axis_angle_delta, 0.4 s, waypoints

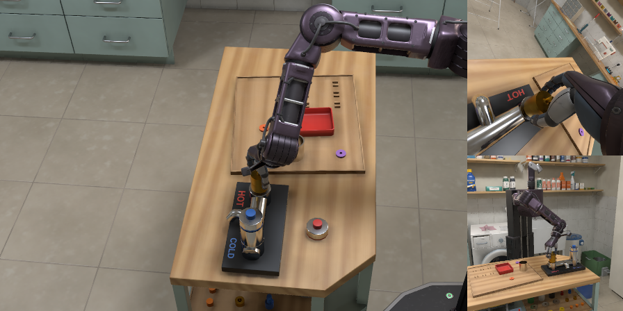R 501 -289 106, 0 0 -100, 1 -100 0, 50, tips 13 8 104, 20 71 106, 5 71 105, -9 34 55, -18 33 50. Base. Camera 885 755 1319, -21 -67 -72, -93 35 -6

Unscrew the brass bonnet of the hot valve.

position: -0.1 -0.1 0.0; rotation: 0.04 0.99 -0.12 0.3; gripper: 5.1; thumb: 0.0 -0.1 0.0; index: 0.0 0.0 0.0; middle: 0.0 0.0 0.0; ring: 0.0 0.0 0.0; little: 0.0 0.0 0.0
base: 0.0 0.0 0.0
